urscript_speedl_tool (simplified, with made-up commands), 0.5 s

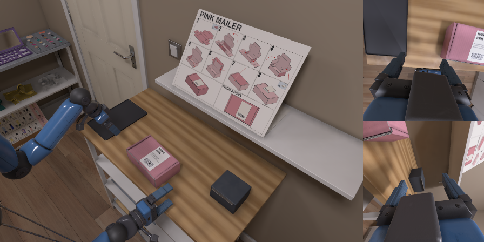R -52 855 487, 75 4 66, 3 -100 3, 94. L -319 810 808, 28 93 25, 66 0 -75, 94. Base. Camera 1808, 0 70 72, 100 0 0

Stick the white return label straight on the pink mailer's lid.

halt
